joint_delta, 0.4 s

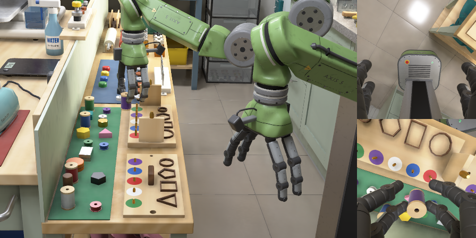R joints 52 -13 60 64 123 144 -8, 336 -517 127, 1 0 -100, 19 98 0, 36, tips 18 -26 147, 18 26 147, -18 20 148, -18 -20 148. L joints -27 -37 86 63 122 146 -121, 387 38 162, 0 0 -100, 0 -100 0, 126, tips 18 74 147, 18 -74 147, -18 -74 147, -18 74 147. Torso joints 758. Base. Camera 1023 626 636, -55 -74 -40, -81 58 4

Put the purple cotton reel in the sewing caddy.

R632556449459548429420501t500499500i500501500m500487495r500513495 L500501500499500500500500 B500500500
